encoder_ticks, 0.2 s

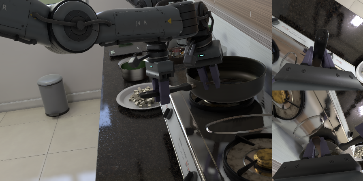R joints 53 -20 -29 32 -25 -70 -8, 641 109 282, 24 9 -97, -90 40 -19, 21. L joints 80 33 -113 83 -53 3 160, 500 175 221, -2 -19 -98, -34 92 -17, 31. Torso joints 667. Camera 408 -734 672, 2 91 -41, 99 -7 -12
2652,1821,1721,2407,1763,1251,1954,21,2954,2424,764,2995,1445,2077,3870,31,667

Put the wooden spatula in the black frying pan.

2652,1821,1721,2407,1763,1251,1954,56,2954,2424,764,2995,1445,2077,3870,1,667
